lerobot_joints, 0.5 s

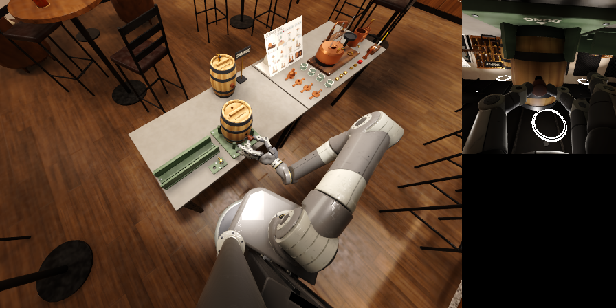R joints 14 77 15 126 -44 -97 -86, 448 284 136, 38 92 -1, -92 38 0, 22, tips 0 -23 175, 30 100 175, 0 22 177, -30 94 176. Torso joints 830. Base. Camera -7 185 916, 37 20 -91, 47 -88 0
{"j1.pos": 14.3, "j2.pos": 76.8, "j3.pos": 14.8, "j4.pos": 126.1, "j5.pos": -43.9, "j6.pos": -96.9, "j7.pos": -85.8, "grip.pos": 14, "thumb_x.pos": 0.0, "thumb_y.pos": -22.8, "thumb_z.pos": 174.7, "index_x.pos": 30.3, "index_y.pos": 99.6, "index_z.pos": 174.8, "middle_x.pos": 0.0, "middle_y.pos": 22.3, "middle_z.pos": 177.3, "ring_x.pos": -30.3, "ring_y.pos": 94.2, "ring_z.pos": 176.4, "t1.pos": 829.7, "forward.pos": 0.0, "left.pos": 0.0, "turn_left.pos": 0.0}

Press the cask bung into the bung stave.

{"j1.pos": 12.1, "j2.pos": 76.9, "j3.pos": 17.2, "j4.pos": 124.5, "j5.pos": -41.6, "j6.pos": -94.7, "j7.pos": -86.2, "grip.pos": 5, "thumb_x.pos": 0.0, "thumb_y.pos": 12.3, "thumb_z.pos": 156.7, "index_x.pos": 30.3, "index_y.pos": 99.3, "index_z.pos": 175.0, "middle_x.pos": 0.0, "middle_y.pos": -31.6, "middle_z.pos": 142.4, "ring_x.pos": -30.3, "ring_y.pos": 95.0, "ring_z.pos": 176.3, "t1.pos": 829.7, "forward.pos": 0.0, "left.pos": 0.0, "turn_left.pos": 0.0}
